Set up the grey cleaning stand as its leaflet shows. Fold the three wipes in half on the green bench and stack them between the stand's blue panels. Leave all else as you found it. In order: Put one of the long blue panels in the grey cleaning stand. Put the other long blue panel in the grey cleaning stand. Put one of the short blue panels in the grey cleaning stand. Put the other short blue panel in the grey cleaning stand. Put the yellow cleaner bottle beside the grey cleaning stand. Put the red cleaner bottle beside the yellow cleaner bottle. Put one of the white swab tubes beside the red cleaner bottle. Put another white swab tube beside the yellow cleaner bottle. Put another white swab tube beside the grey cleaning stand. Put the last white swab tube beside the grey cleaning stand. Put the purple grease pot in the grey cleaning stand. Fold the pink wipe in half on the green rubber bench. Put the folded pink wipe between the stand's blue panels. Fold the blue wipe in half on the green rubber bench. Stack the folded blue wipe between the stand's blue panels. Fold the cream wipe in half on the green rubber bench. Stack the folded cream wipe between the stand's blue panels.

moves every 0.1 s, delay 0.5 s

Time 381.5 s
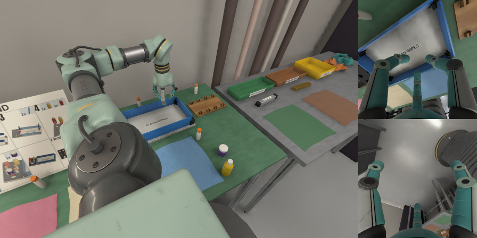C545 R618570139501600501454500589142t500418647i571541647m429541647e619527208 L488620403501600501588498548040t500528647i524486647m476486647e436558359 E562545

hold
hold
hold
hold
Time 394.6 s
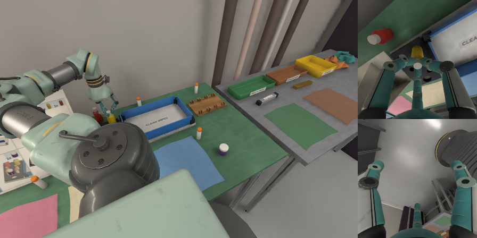C545 R617570139500600500453500588142t500418647i571541647m429541647e614526206 L421628388501600500589499545013t500515646i512493646m487493647e399563321 E562545

L499499499
L499500499
L500502499
L500503499
L500504499
L500504499
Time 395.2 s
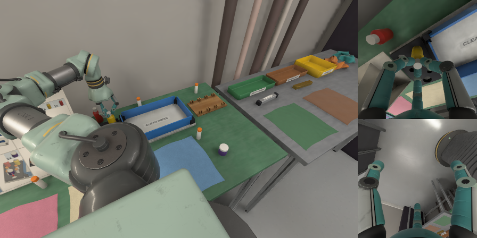C545 R617570139500600500453500588142t500418647i571541647m429541647e614526206 L421628388501600500589499545013t500515646i512493646m487493647e399563321 E562545

L500503499
L500502499
hold
hold
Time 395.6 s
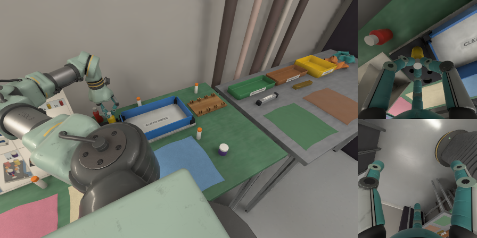C545 R617570139500600500453500588142t500418647i571541647m429541647e614526206 L421630388501600500589500545013t500515646i512493646m487493647e399564321 E562545

hold
L499500499t500491495i489507494m512507493
L499498499t500497498i496502498m504503498
Lt500501500i501500500m499500500
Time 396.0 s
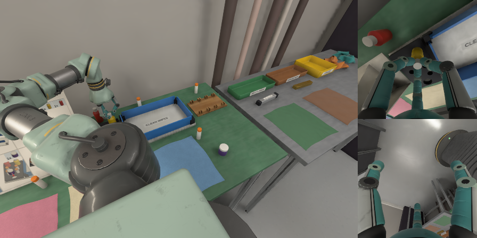C545 R617570139500600500453500588142t500418647i571541647m429541647e614526207 L421631388501600500589499545013t500515646i513493646m488493646e399564321 E562545

Lt500502500i502499500m498499500
Lt500503500i502498500m497498500
Lt500504500i503498500m497498500
Lt500510500i509494500m490494500
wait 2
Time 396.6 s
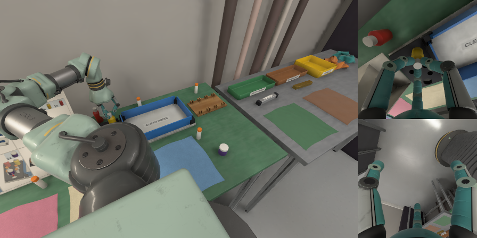C545 R617570139500600500453500588142t500418647i571541647m429541647e614526206 L421631388501600500589499545017t500517646i514492647m486492647e399564321 E562545

Lm497498500
L500496498
L500490498i501500500
L499484499
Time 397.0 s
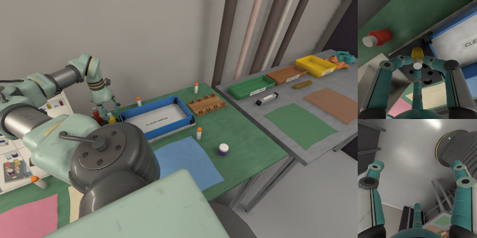C545 R617570139500600500453500588142t500418647i571541647m429541647e614526206 L421631388501600500589499545034t500526646i521488646m478488647e399564321 E562545

L495478501500502500500
L488477505500505501500e501487504
L474480514500510501500e504488509
L463486521500512500500
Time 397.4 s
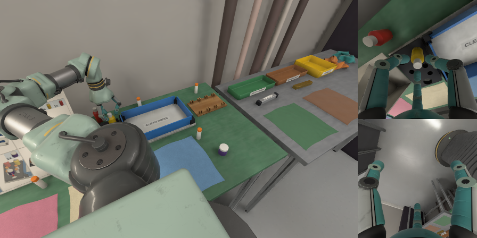C545 R617570139500600500453500588142t500418647i571541647m429541647e614526206 L421630388501600500589499545040t500528646i524486647m476486647e399564321 E562545

L459493522500512500500
L463499520500510500500
L469503516500509500500
L474506513501508500500
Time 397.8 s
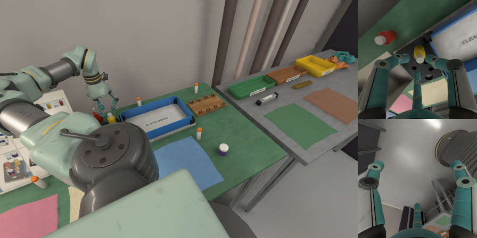C545 R617570139500600500453500589142t500418647i571541647m429541647e614526206 L417623390500600500592500540040t500528646i524486647m475486647e399559322 E562545

L480507508501507501500
L487507505501505501500
L493504501
hold
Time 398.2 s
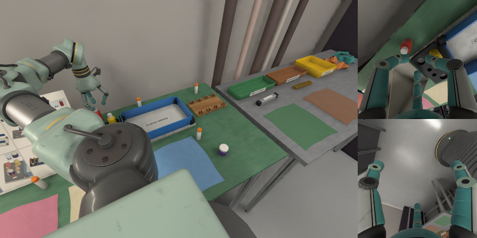C545 R617571139500600500453500588142t500418647i571541647m429541647e615527206 L404622398501600499596500527040t500528646i524486647m475486647e403557328 E562545

hold
hold
hold
L500501499
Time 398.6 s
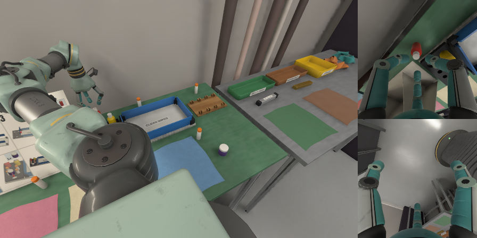C545 R617571139500600500453500588142t500418647i571541647m429541647e615527206 L399625401500600500598500521040t500528646i524486647m475486647e404558331 E562545

L500504500
L500508500
L500511500
L500513499e502512503
L500513500
L500511499
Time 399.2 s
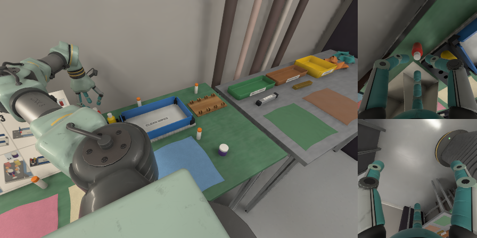C545 R617571139500600500453500588142t500418647i571541647m429541647e615527206 L398626401500600500598500521040t500528646i524486647m475486647e404558331 E562545

L499507499
L499503499
hold
L500499499
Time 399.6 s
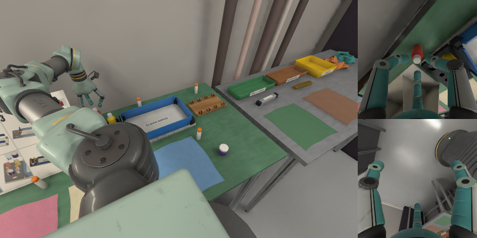C545 R617571139500600500453500588142t500418647i571541647m429541647e614527206 L399630401500600500598500521040t500528646i524486647m475486647e405561331 E562545

hold
hold
Lt500496500i496502500m505503500
hold
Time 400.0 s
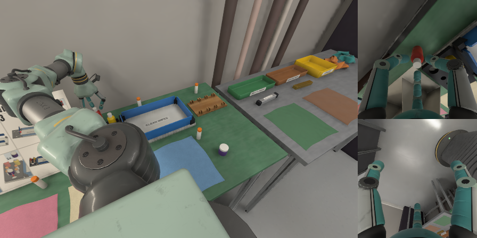C545 R617570139500600500453500588142t500418647i571541647m429541647e614526206 L399633401500600500598500521040t500528646i524486647m475486647e406563332 E562545

Lt500496501i496502500
Lt500496501i496503500m505503500
Lt500495500i496503500m505503500
Lt500494500i496503500m505503500
Lt500494500i495502500m505503500
Lt500495500i495502500m505503500
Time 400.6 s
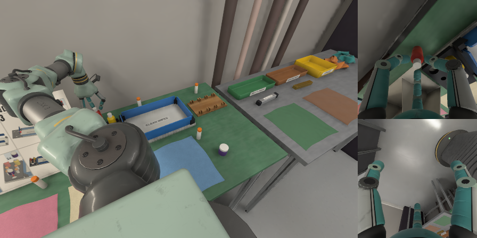C545 R617570139500600500453500588142t500418647i571541647m429541647e614526206 L399633401500600500598500521032t500524646i521488647m479488647e405563332 E562545

Lt500494500i495502500m505503500
Lt500499499i499501499m502501499
Lt500494497i493504496m508504495
Lt500490494i487508492m514508491
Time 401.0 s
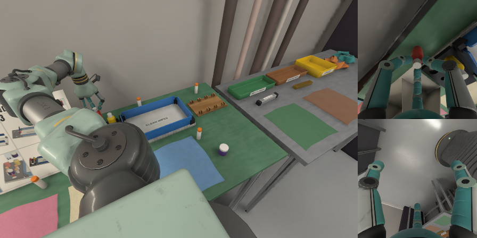C545 R617570139500600500453500588142t500418647i571541647m429541647e614526206 L399633401500600500598500521021t500518647i517491647m484491647e405563332 E562545

Lt500487493i483510490m517510489
Lm516509490
Li484509491
hold
